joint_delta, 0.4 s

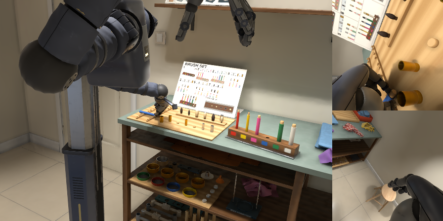R joints -49 80 105 116 98 -107 17, 316 -469 582, 0 0 -100, 100 0 0, 96, tips 15 -12 123, 21 106 124, 4 106 125, -13 107 122, -28 104 102. L joints -42 14 32 106 -17 -67 44, 104 584 30, -45 22 -87, -44 -90 0, 3, tips 15 -34 125, 16 -62 126, 6 -43 74, -10 -40 66, -21 -39 60. Torso joints 851. Base. Camera 282 -1073 643, -7 94 -33, 100 9 3

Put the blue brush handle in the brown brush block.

R500500500500500500499500 L492500507520509489493497t500493498i501507498m500500497r500500497l501500497 B500500500
